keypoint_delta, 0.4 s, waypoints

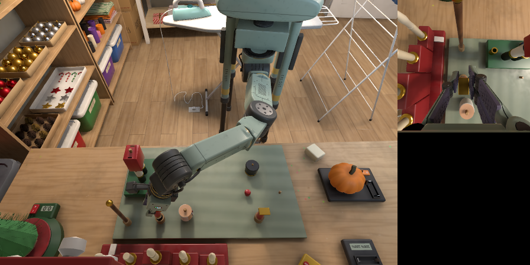R -174 661 240, -39 92 -1, -2 0 100, 20. Camera 1651, -3 78 62, 100 4 0

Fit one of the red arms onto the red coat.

R479455536516497473493498446
